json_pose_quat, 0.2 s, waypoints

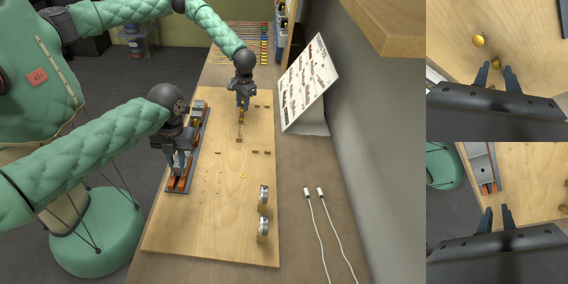R 667 -237 162, 0 0 -100, 100 1 0, 21. L 829 221 59, 0 0 -100, -70 72 0, 33. Base. Camera 866 -743 720, -13 73 -67, 99 15 -3
{"right": {"position": [0.667, -0.237, 0.162], "rotation": [0.002, 0.703, 0.711, 0.001], "gripper": 0.021}, "left": {"position": [0.829, 0.221, 0.059], "rotation": [0.001, -0.377, 0.926, 0.000], "gripper": 0.033}, "base": [0.000, 0.000, 0.000]}

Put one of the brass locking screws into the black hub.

{"right": {"position": [0.668, -0.238, 0.162], "rotation": [0.003, 0.703, 0.712, 0.000]}, "left": {"position": [0.829, 0.221, 0.050], "rotation": [-0.001, -0.380, 0.925, -0.002]}}
